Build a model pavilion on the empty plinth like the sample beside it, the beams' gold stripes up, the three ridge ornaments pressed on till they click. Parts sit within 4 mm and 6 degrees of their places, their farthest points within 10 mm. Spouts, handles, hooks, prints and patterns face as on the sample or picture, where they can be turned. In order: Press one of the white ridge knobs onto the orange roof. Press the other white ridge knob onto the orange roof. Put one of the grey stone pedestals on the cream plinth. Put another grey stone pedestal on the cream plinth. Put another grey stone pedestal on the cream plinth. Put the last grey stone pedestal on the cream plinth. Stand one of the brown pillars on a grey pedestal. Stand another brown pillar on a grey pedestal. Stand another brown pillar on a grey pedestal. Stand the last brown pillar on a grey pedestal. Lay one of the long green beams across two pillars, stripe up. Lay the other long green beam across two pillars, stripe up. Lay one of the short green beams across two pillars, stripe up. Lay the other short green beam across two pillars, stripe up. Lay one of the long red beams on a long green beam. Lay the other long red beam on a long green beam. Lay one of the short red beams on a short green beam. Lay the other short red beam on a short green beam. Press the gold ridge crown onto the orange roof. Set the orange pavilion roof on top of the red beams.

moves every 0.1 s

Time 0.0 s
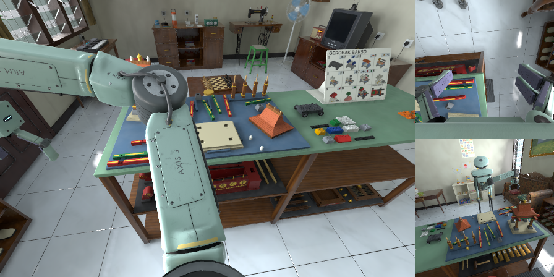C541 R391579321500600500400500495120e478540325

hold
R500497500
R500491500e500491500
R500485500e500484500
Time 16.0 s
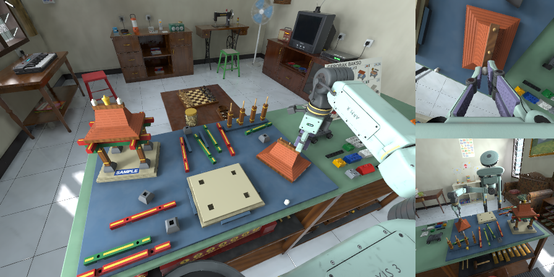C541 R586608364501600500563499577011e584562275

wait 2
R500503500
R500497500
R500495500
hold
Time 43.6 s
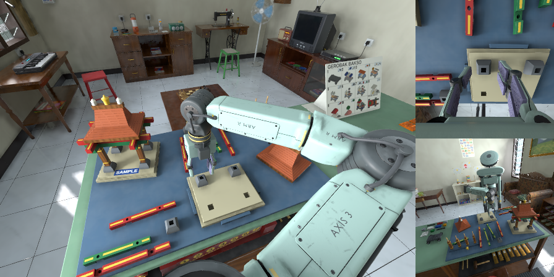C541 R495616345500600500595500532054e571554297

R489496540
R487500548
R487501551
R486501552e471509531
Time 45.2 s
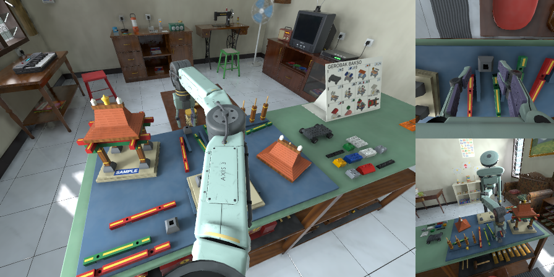C541 R476622417500600499595501533054e512566335

hold
hold
hold
R500508501500499500500
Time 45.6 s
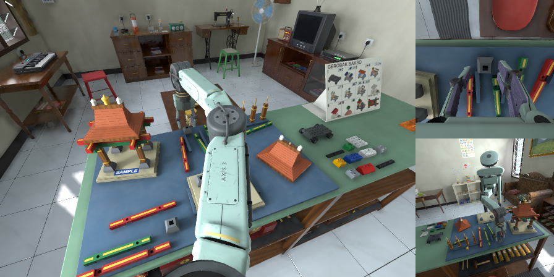C541 R476623417500600500595500533054e513567335

R500517500
R500520500500499501500
R500517500
R500509500
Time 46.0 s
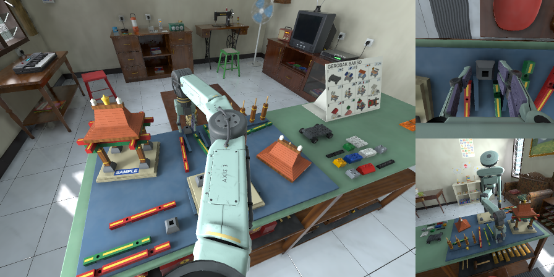C541 R476630418499600500594501534054e514570335

hold
R500500500
hold
R500501500500500500460
R500500500500500500460
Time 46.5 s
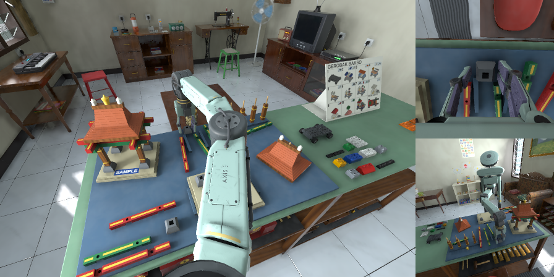C541 R475631418499600500594501534054e514571335

R500500500500500500460
R500500500500500500460
R500500500500500500460
hold
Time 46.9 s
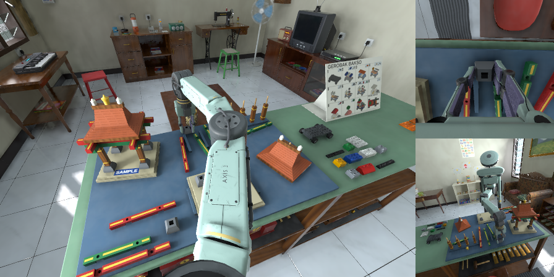C541 R476631418499600500594501534038e514571335

hold
hold
R500498499
R500490498
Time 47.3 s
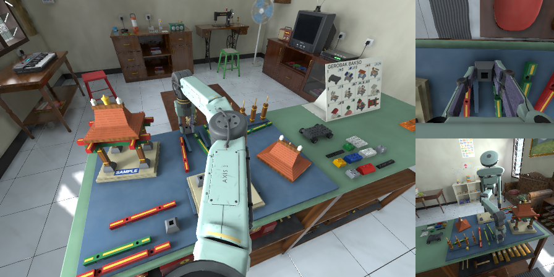C541 R476630418499600500594501534037e514570335

R502480496
R507474488
R513478479
R521485469
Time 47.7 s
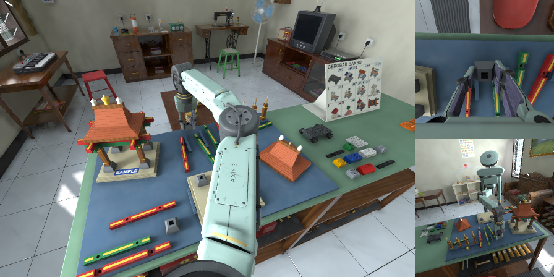C541 R478622413499600501594500534037e522565333

R526491461
R529493457
R530494455499500500500
R529494456
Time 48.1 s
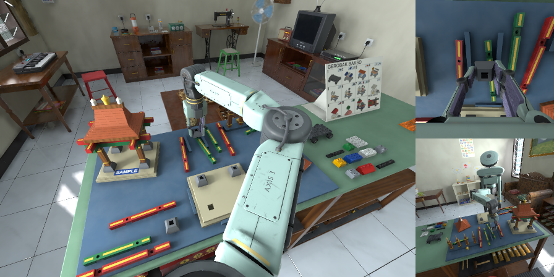C541 R490618395499600502594500534037e545560322

R529494456
R530495455
R530494454
R529494455
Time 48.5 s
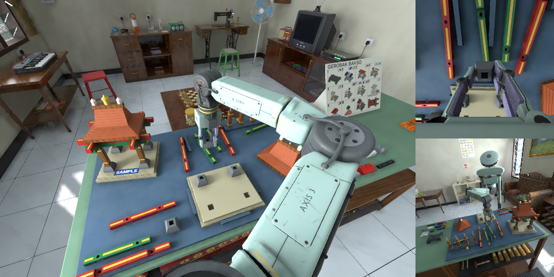C541 R501616378499600502594500534037e563557307

R530494456499499499500
R530494455
R529494456e527499457
R529496456e525503456
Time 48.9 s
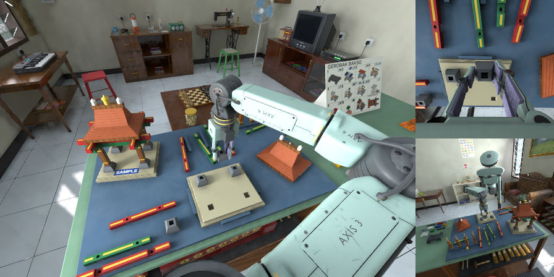C541 R513613359500600502594499535037e576555289

R529499456
R528503457
R527506459
R525511463
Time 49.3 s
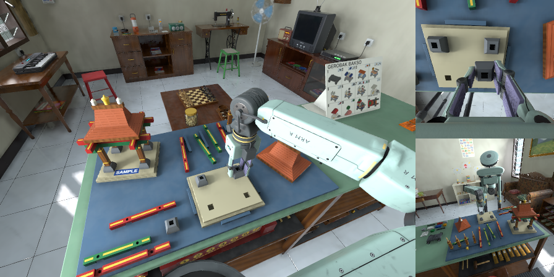C541 R527614338500600502594499535037e584557268

R522515468
R515518479
R508520489
R502513496
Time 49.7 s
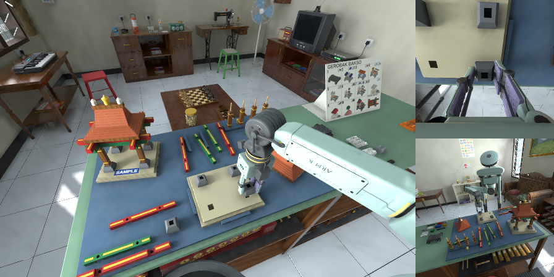C541 R533621329500600501594500535037e588562256

hold
hold
hold
R501503501499502500500
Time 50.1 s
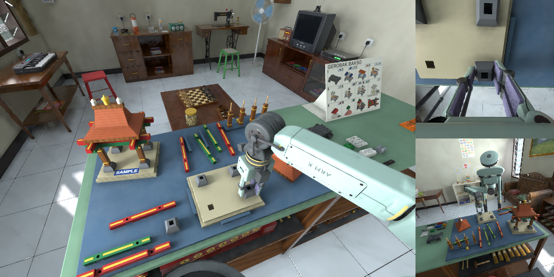C541 R534623328500600501594500534037e588562255

R502506502499503500500
R501508501
R500509500
R500510500
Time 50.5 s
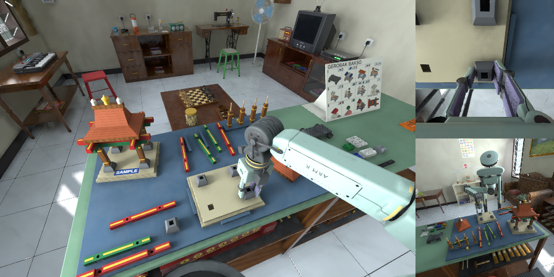C541 R534626329500600500595500532037e588563256

R500511500
R500509500
hold
R500504500
R500502500
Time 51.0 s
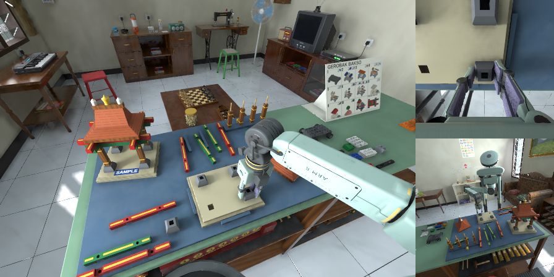C541 R534627329499600500595501532037e588564256

R500501500
hold
hold
R500501500500500499511
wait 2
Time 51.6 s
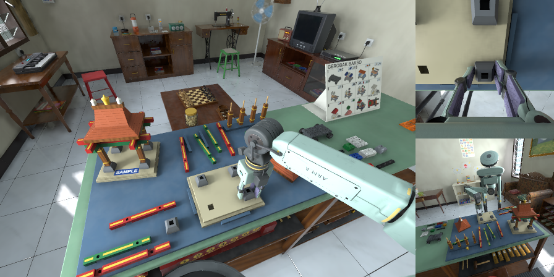C541 R534627329500600500595500532045e588564256

R500500500500500500500
R500496500
R500488500
R500482500
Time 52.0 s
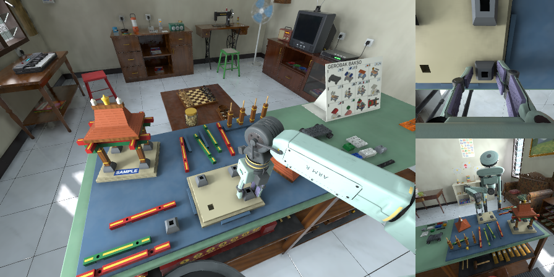C541 R534625328500600500595500532048e588563256

R500480500
R500485500
R501493500
hold
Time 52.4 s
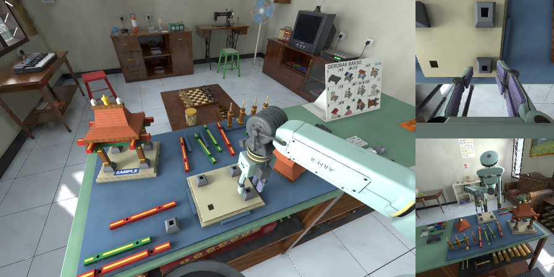C541 R534619328500600500595500532048e587560255

R500500500
hold
B500499501
B500496503
B500493506
